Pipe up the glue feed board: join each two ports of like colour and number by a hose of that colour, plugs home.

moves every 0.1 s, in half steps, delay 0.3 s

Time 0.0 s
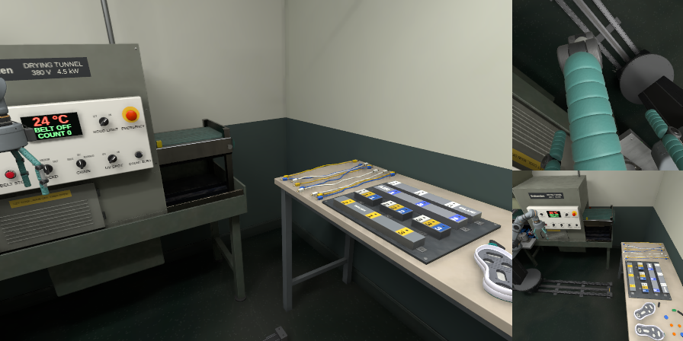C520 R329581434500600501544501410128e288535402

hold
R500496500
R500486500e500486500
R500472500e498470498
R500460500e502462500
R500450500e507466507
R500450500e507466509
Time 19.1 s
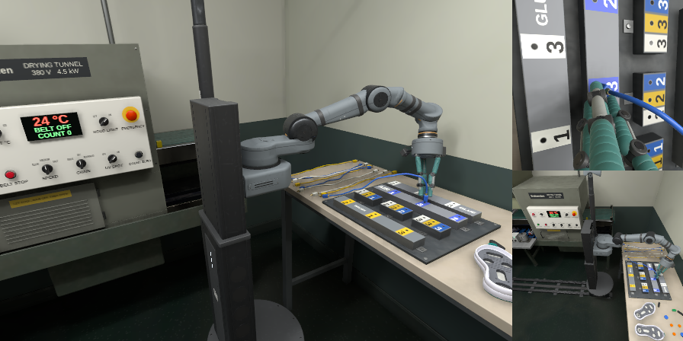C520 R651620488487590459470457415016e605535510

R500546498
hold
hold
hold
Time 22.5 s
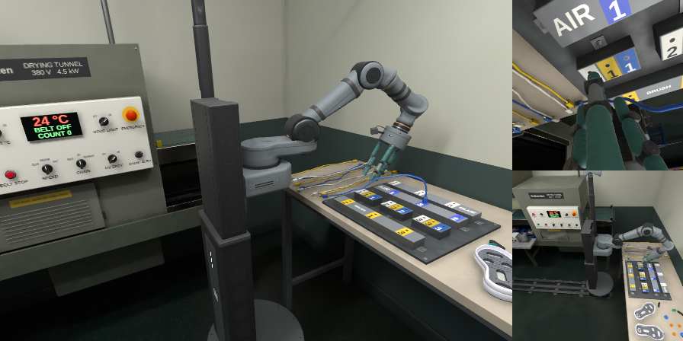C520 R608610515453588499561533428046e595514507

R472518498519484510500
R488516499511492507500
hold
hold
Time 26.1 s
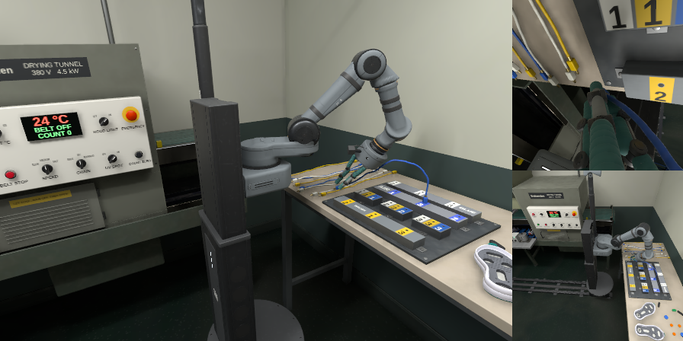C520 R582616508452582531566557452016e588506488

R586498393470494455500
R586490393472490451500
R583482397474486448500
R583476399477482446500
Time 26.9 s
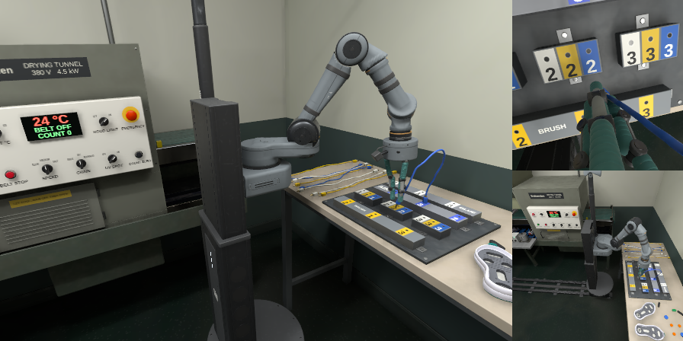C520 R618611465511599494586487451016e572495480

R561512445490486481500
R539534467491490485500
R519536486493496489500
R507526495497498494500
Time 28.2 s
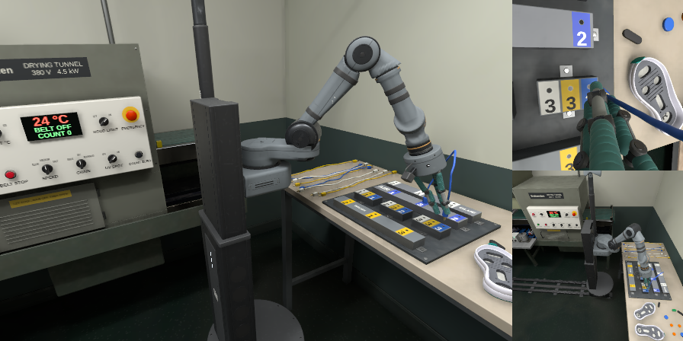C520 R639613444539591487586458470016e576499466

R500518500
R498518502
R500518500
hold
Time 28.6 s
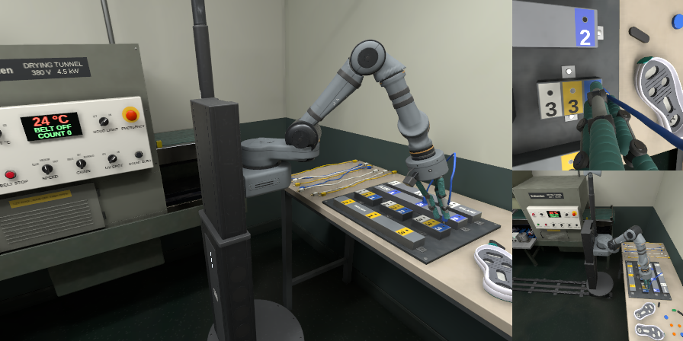C520 R640617444537592489587461469016e579501464

hold
hold
R500520500502500502500
R500534500502500504500
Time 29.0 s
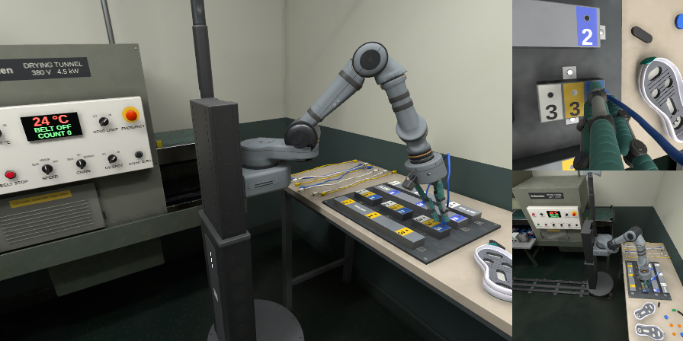C520 R640619444538592488587460469016e580503463

R500540500
R500544500
R500544500503502506500
hold
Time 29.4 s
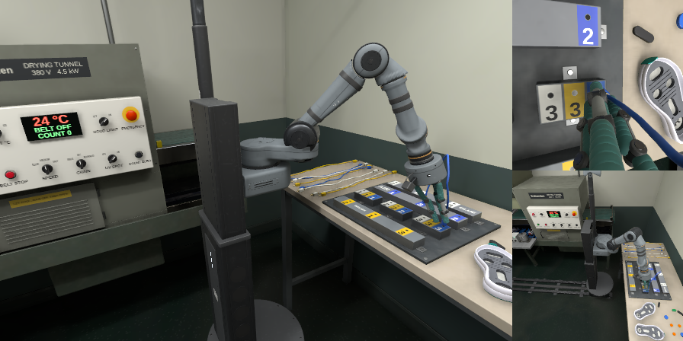C520 R639620444538592488587460470016e581503462

hold
hold
R500518500502500504500
R500502500500500502500
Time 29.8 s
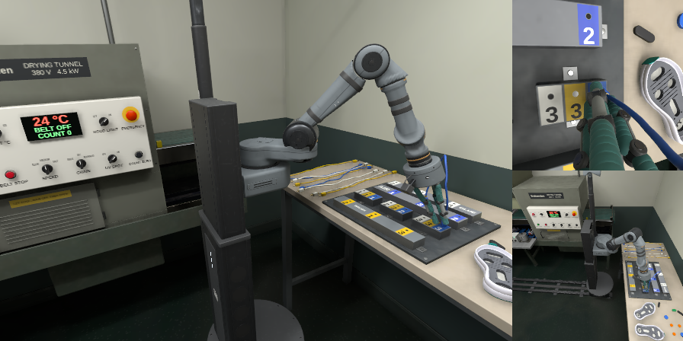C520 R639621444539591488586459469016e582504462

R500498500
R500498500500500500500
hold
hold
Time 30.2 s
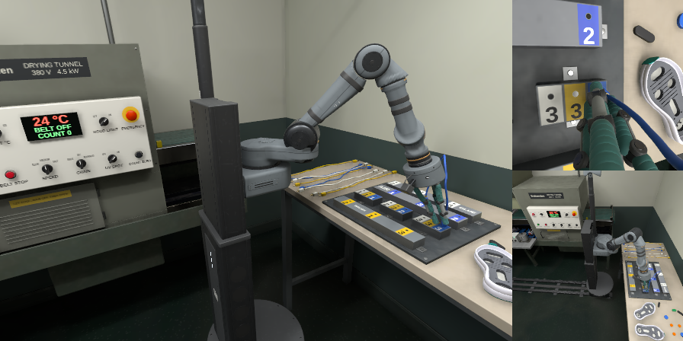C520 R639621444539591488586459469016e581504462

hold
R500498500500500500510
R500498500500500500507
hold
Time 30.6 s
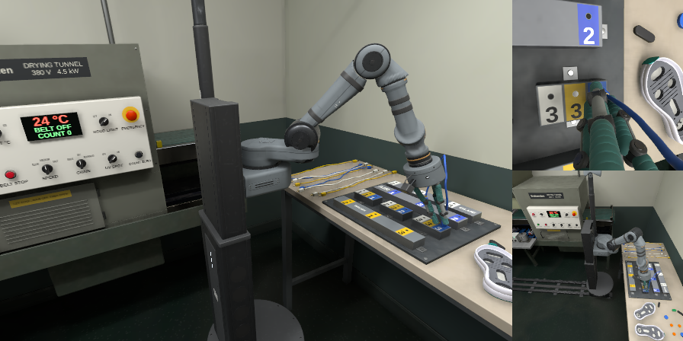C520 R639621444539591488586459469016e581504462

hold
R498496502500502500500
R494486503502504498500
R488472505504506498500
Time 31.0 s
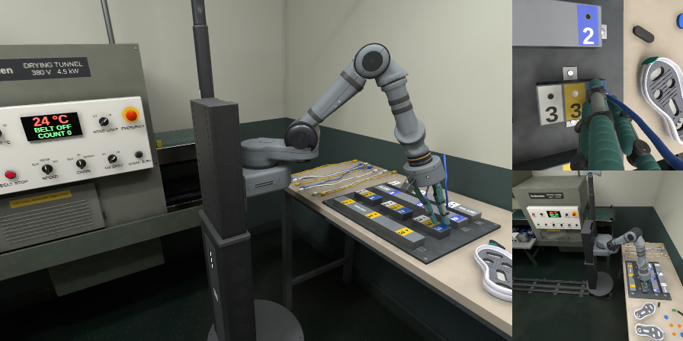C520 R639621444539591488586459469023e581503462

R478452504506508497500
R469430509508512497507
R461410515508516497500
R456398518508518497500
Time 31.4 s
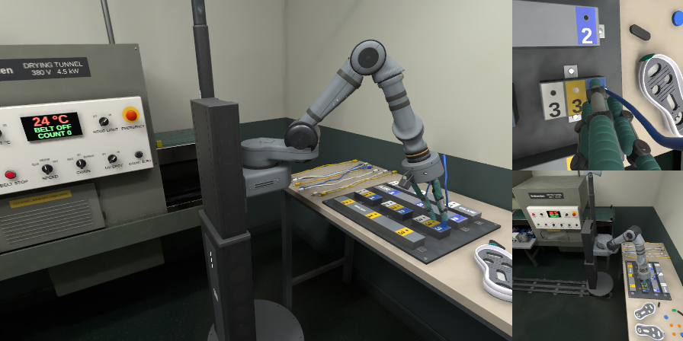C520 R638617445540591488584459466023e578501463

R454390522510520499500
R459402537514530501500
R472430566520544502500
R490464593528554502500
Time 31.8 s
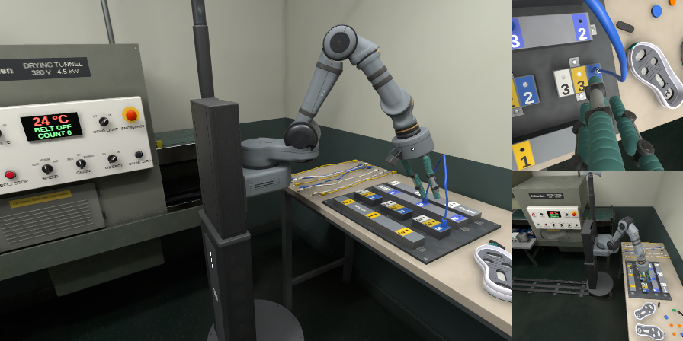C520 R629597448542590489578459454030e560491468

R507492609532558505500
R514512612534560505500
R520526612532558505500
R524530615532558503500
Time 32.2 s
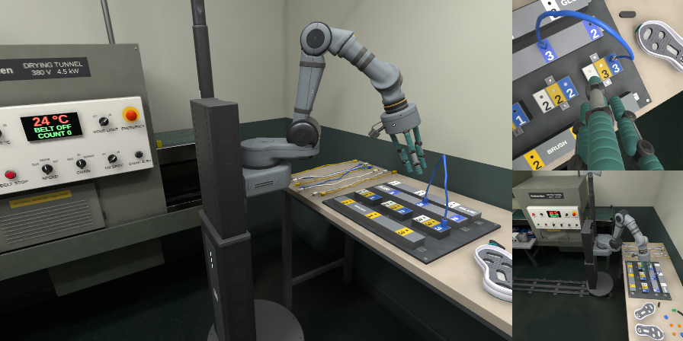C520 R624583464538592492558470424030e546486482

R524530615530558501500
R526532619530560497500
R528532621529558494500
R528530621529554490500
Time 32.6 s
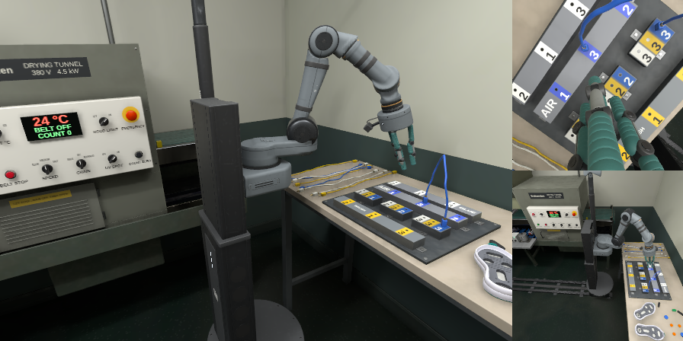C520 R628589488532595499520492402030e554487494

R528528619527550486500
R526528613525546484500
R527524607524542482500
R527522601524538480500
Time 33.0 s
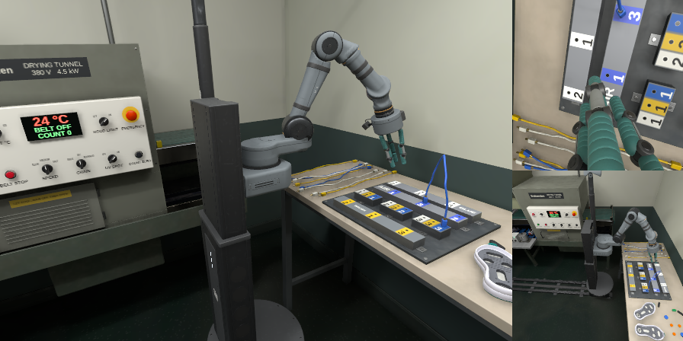C520 R634596514537593505479513403030e560490507

R526522599524534478500
R526524599528532476500
R527524599532530477500
R530524591536526477500
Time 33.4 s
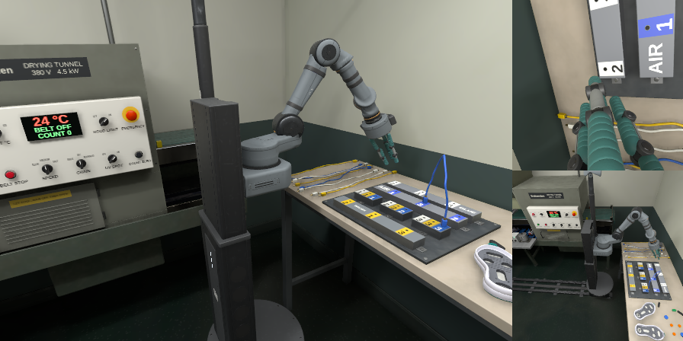C520 R639601537550586508454534418030e562494523

R529524585538522477500
R527524579542514478500
R524524568544508480500
R527532559544504482500
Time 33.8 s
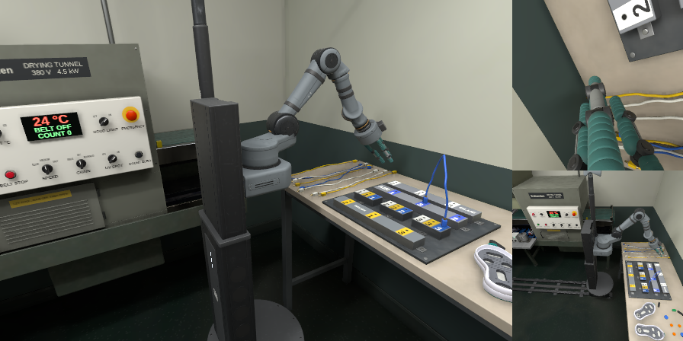C520 R644607557565574515446560441030e566501535

R534544551542504484500
R534552543539504487500
R529554531531504493500
R525546516520504498500
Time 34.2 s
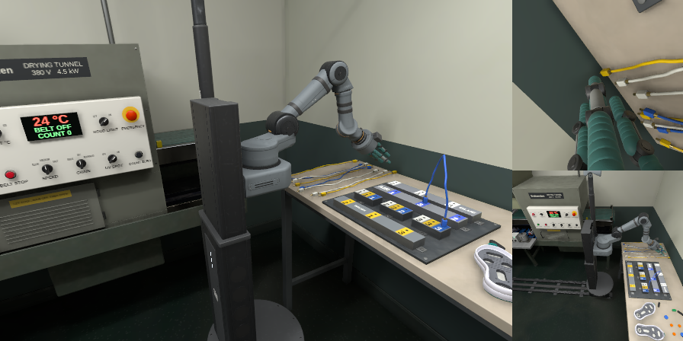C520 R650614572575558531452581466030e576512542

R518530506512504499500
R510516501506502499500
R504508500
R502500498502500500500
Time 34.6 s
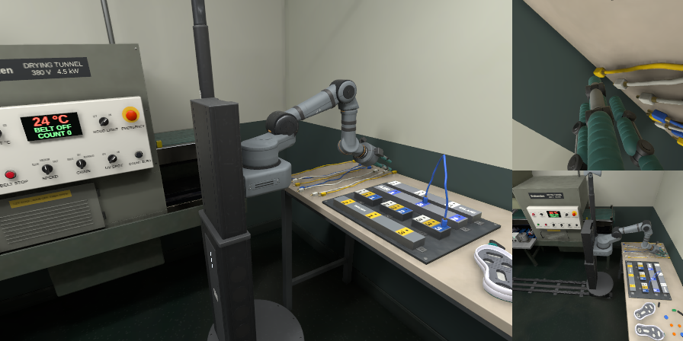C520 R656624578579548539454588485030e586530545

hold
R502500498
R510504505498500500494
R527508514
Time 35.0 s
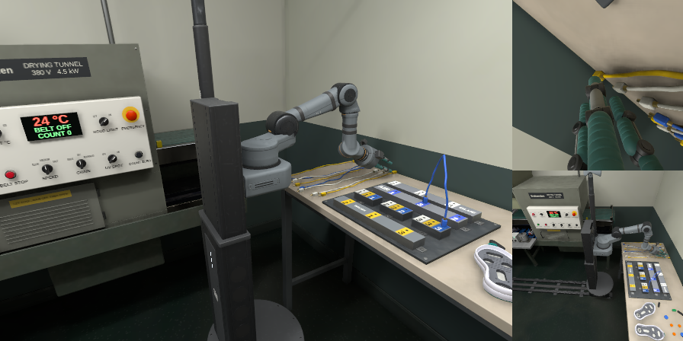C520 R656626578579547540454588487030e587533545

R542512520
R548514522500498500500
R538518519
R525522512
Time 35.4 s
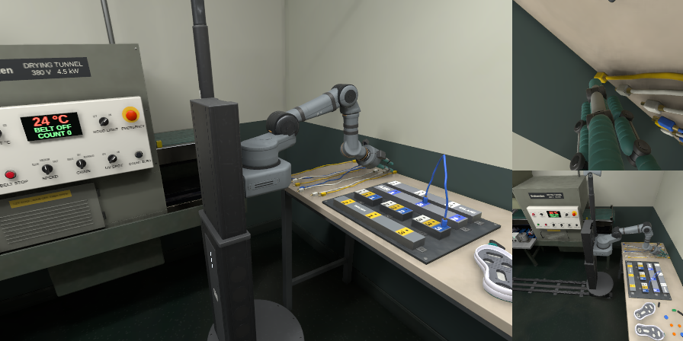C520 R660627580579547539454588487024e588535545

R511520507
hold
hold
hold
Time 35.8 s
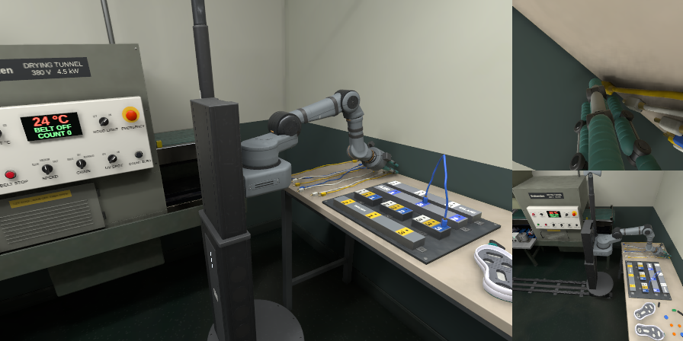C520 R667631584579547540454588487024e590540546

R500500500
R500502500500500500496
R500504500
R500504500500500500494
hold
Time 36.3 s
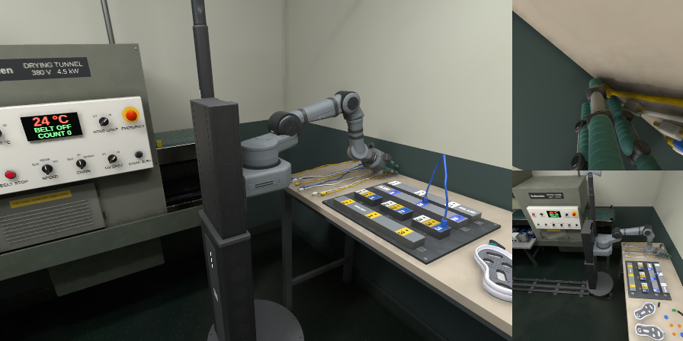C520 R668632584579547540455588487024e591542546

R498496500498500500481
R498486500496500502500
R496466498492498501500
R493442491486496503500
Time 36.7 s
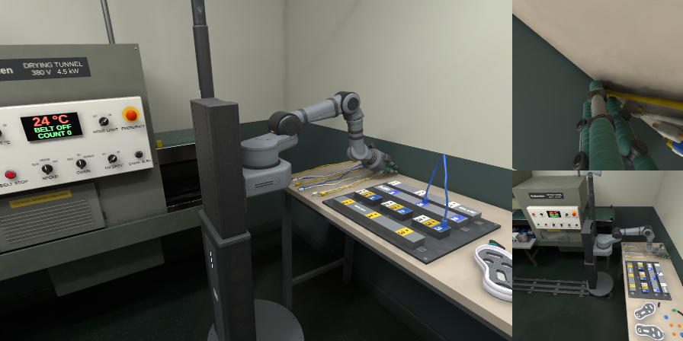C520 R668632584579547540455588487018e591542546

R488420481476492502500
R481406470466488501500
R475398462460484500500
R472394453454480500500
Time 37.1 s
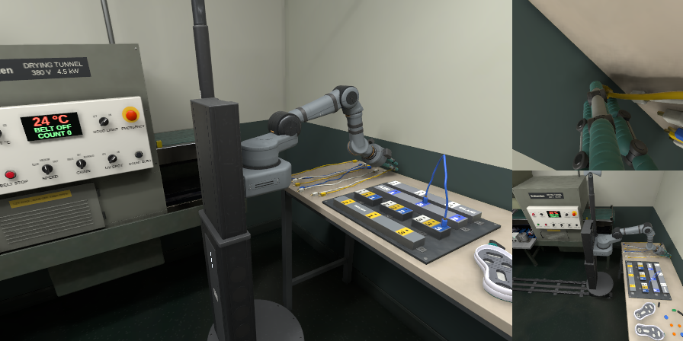C520 R667625583578550538454587480017e588534546

R469396445450478500500
R467398439448476501500
R466404433448474503500
R466410425449474506500
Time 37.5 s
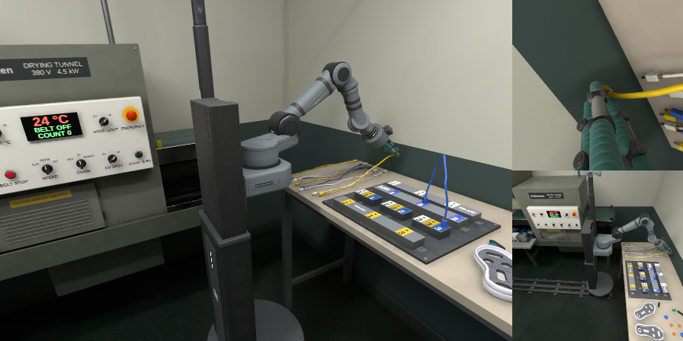C520 R662604575574560531458577452016e576511540

R469422413451476510500
R475436397452478516500
R482454382456484520500
R487472372462490525500
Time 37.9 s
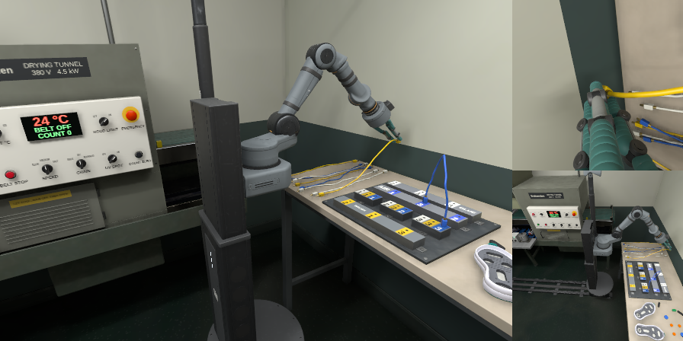C520 R654583561568570520470552420016e559496533

R487492368466494527500
R485506368469498527500
R477518370473502528500
R467524371473504528500
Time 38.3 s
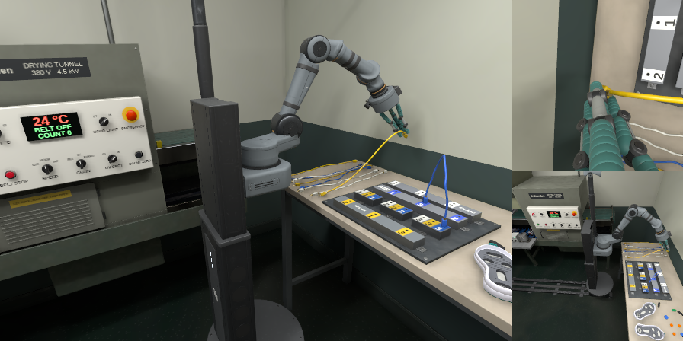C520 R650573537556582504477521405016e554491524

R454530378473504528500
R442534384476506526500
R433540392478508526500
R425542395478508526500
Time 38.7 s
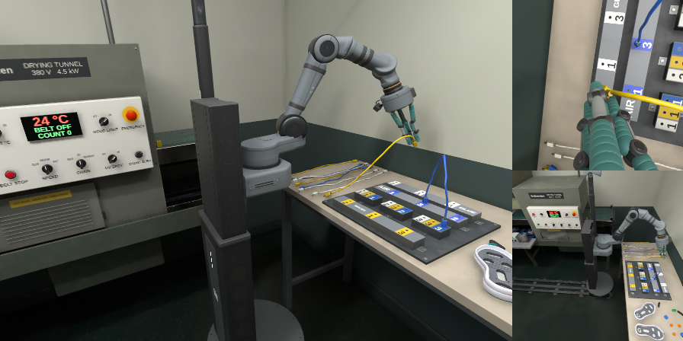C520 R645575510539591487475496403016e560492516

R423544399480508524500
R425546399482508523500
R431548398484510523500
R441548394488514523500
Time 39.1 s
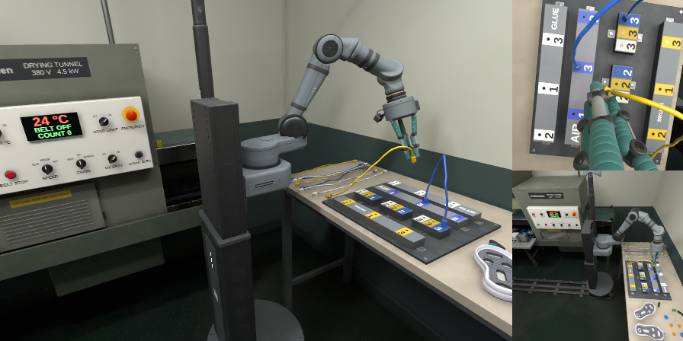C520 R632583486521593470474476406016e562492511

R455554392492518521500
R473562393496518518500
R486566412497514516500
R491566441495508514500
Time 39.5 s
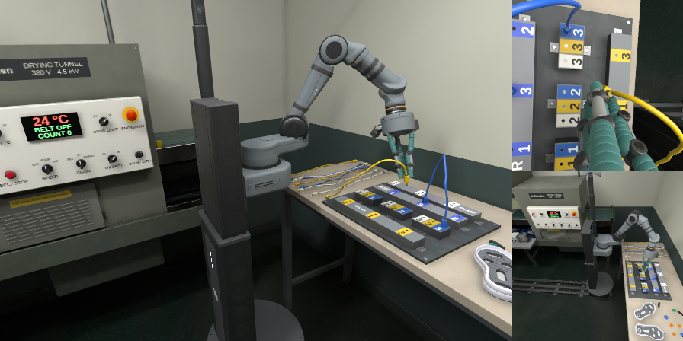C520 R617593465504591459472461412016e566494504

R495558467493502509500
R497542486495498506500
R498524496498498504500
R500510498
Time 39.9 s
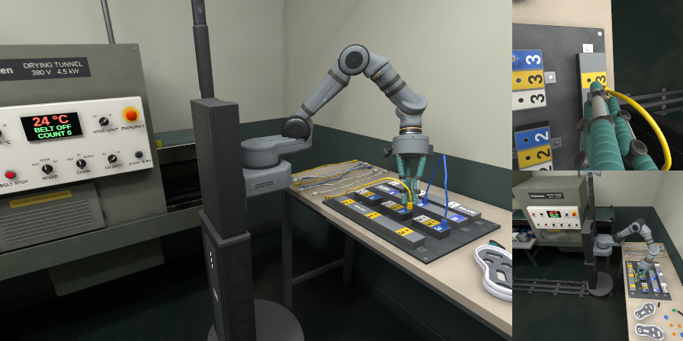C520 R613607445487589457468455417016e580503492

hold
hold
hold
R498514502502500500500
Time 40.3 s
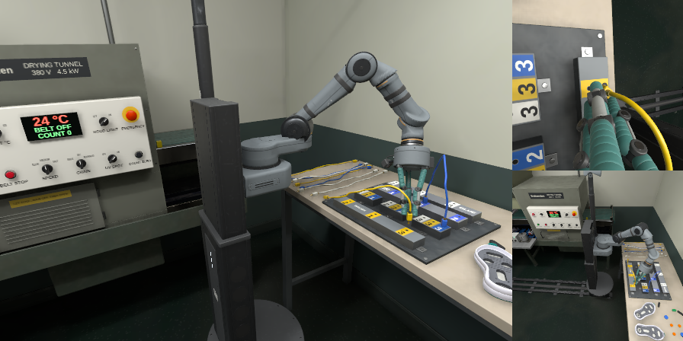C520 R613613443484588454470452418016e584507490

R498528502504500502500
R500528500
R502520500
R500518502
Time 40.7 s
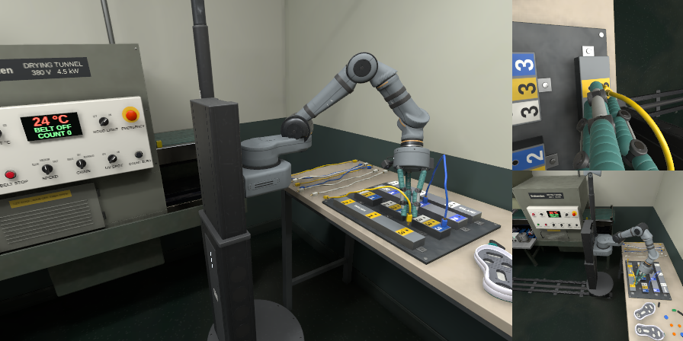C520 R613615444484588455471453417016e585508490

R500520502
R500514500
R500508500502500500500
hold
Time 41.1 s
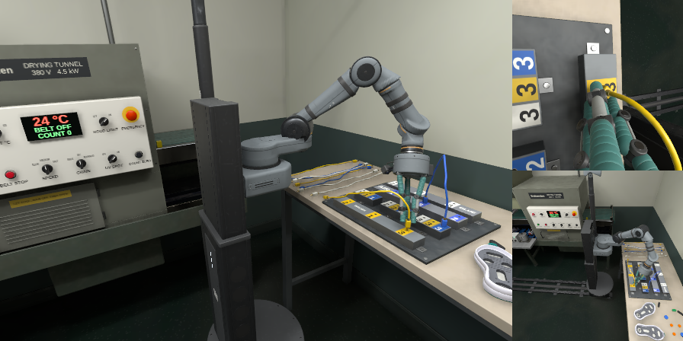C520 R613620444484588456471453417016e587511489

hold
hold
R500510500519500494500
R500516500533500489500
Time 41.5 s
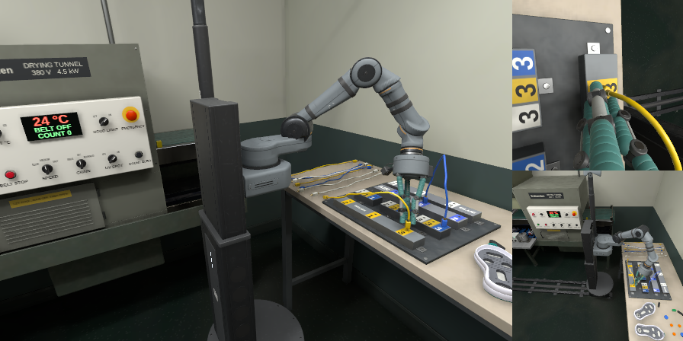C520 R613621444484588456471453417016e588512489

R500520500527500490500
R500526504510500497500
R500534504
R500540504
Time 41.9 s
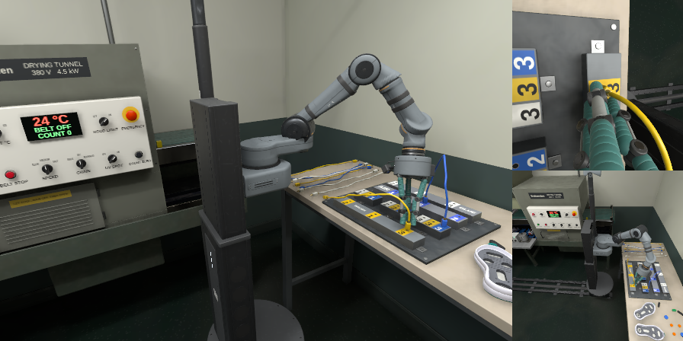C520 R613621443488594468469466411016e585509484

R500540504
hold
R500532502
hold
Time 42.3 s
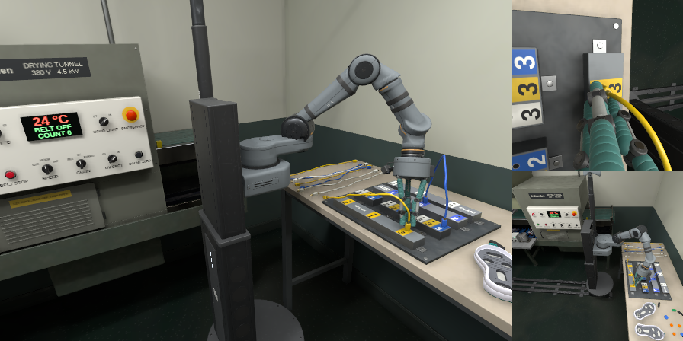C520 R613622443489593466469465412016e586510483

hold
R498532502
hold
R498534500
R500534500
R502534500
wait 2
R500516500504500500500
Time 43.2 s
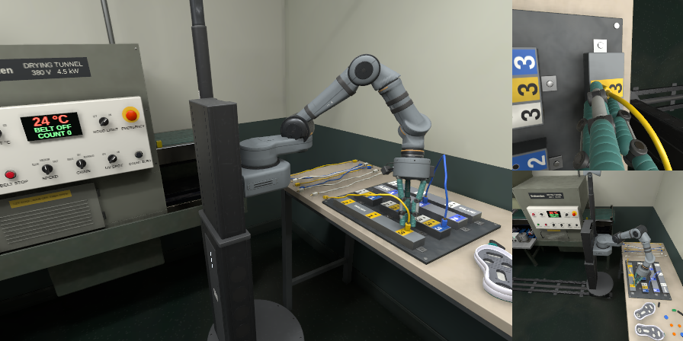C520 R613622443489594466469465412016e586510483

R500500502500500500500
R500496502
hold
hold
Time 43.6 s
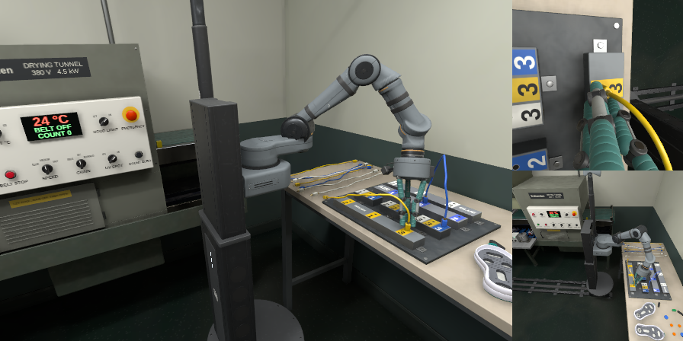C520 R613622443488593466469464412016e586510483

R500496502500500500510
R500496502500500500508
hold
hold
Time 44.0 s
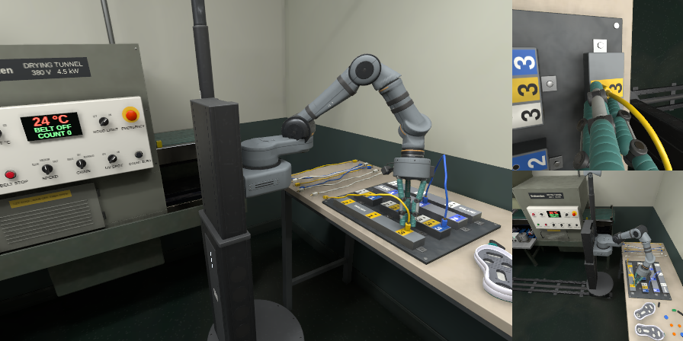C520 R613622443488593466469464412016e585509483

hold
R500492504502500500500
R501480510502498500500
R506462521506494503500
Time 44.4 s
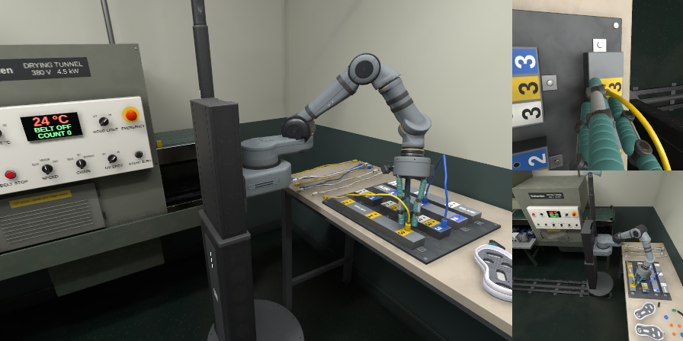C520 R613622443489593466469464412026e585509484

R509448537512490505506
R510452567523480508500
R512470597535468511500
R508500613545460512500
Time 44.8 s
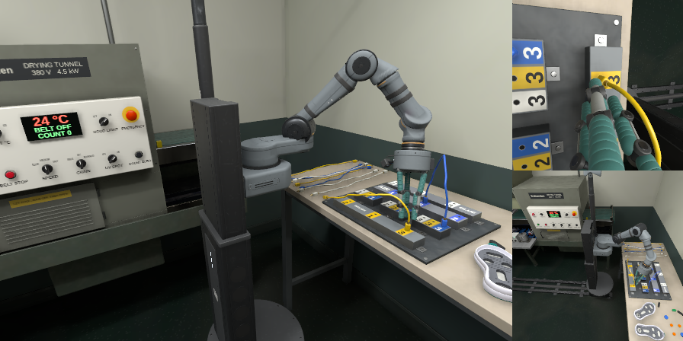C520 R614615447489594469472467410024e583506485

R500524618551456511500
R482522613557458511500
R463502605559464511540
R442486593563468512540
